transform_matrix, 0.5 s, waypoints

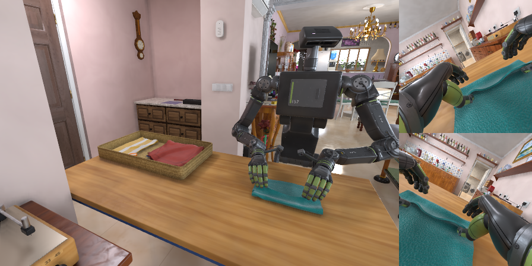R 538 -109 841, 55 28 -79, 81 4 58, 40, tips 15 19 124, 21 75 125, 4 74 125, -12 74 122, -28 77 109. L 539 42 839, 56 -27 -78, -81 4 -59, 40, tips 15 -19 124, 21 -74 126, 4 -74 125, -12 -75 121, -28 -77 109. Base. Camera 1284 -21 1295, -85 -44 -31, -46 89 -1
right matrix: -0.201 0.811 0.550 0.538 0.958 0.044 0.285 -0.109 0.207 0.584 -0.785 0.841; gripper: 0.040; thumb: 0.015 0.019 0.124; index: 0.021 0.075 0.125; middle: 0.004 0.074 0.125; ring: -0.012 0.074 0.122; little: -0.028 0.077 0.109
left matrix: -0.194 -0.806 0.559 0.539 -0.961 0.041 -0.274 0.042 0.198 -0.590 -0.783 0.839; gripper: 0.040; thumb: 0.015 -0.019 0.124; index: 0.021 -0.074 0.126; middle: 0.004 -0.074 0.125; ring: -0.012 -0.075 0.121; little: -0.028 -0.077 0.109
base: 0.000 0.000 0.000

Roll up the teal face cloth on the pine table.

right matrix: -0.181 0.858 0.481 0.525 0.958 0.042 0.285 -0.110 0.224 0.512 -0.829 0.841; thumb: 0.015 0.020 0.125; ring: -0.012 0.075 0.122
left matrix: -0.175 -0.859 0.481 0.525 -0.962 0.046 -0.268 0.043 0.209 -0.510 -0.834 0.839
